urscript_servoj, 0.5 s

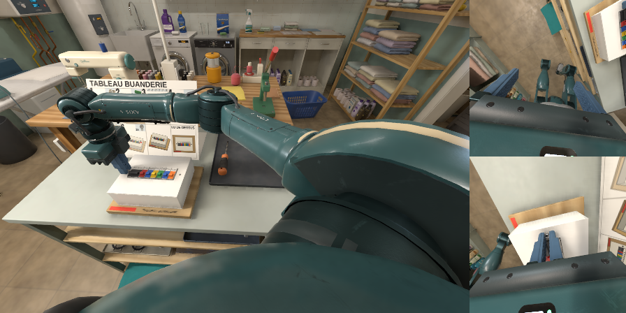R joints 83 12 -81 61 -100 93 8, 569 -60 107, 0 1 -100, 65 -76 0, 8. L joints 119 45 -83 115 -59 105 -105, 341 161 327, 0 0 -100, 0 -100 0, 110. Torso joints 359. Base. Head -45 44. Camera 87 -58 490, 51 -51 -70, -71 -71 0
servoj([1.4483, 0.2075, -1.4078, 1.0719, -1.7399, 1.6237, 0.1413]) # right
rq_move(236) # right
servoj([2.0777, 0.7884, -1.4569, 2.0127, -1.0298, 1.8261, -1.8248]) # left
rq_move(0) # left
set_torso([0.359])
set_base([0.000, 0.000, 0.0000])
set_head([-0.7870, 0.7724])

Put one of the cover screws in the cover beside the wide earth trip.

servoj([1.4455, 0.2107, -1.4095, 1.0734, -1.7407, 1.6225, 0.1393]) # right
rq_move(204) # right
set_base([0.000, 0.000, 0.0001])
